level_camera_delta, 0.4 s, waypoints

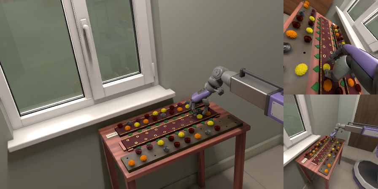R 205 753 1195, 0 100 0, -100 0 9, 29, tips 14 25 122, 24 68 123, 6 69 123, -7 29 65, -17 31 56. Camera 804, -5 46 89, 99 12 0

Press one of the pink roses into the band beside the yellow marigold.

R380486404500500500517t500492500i500511500m501509500r499501512l499501514
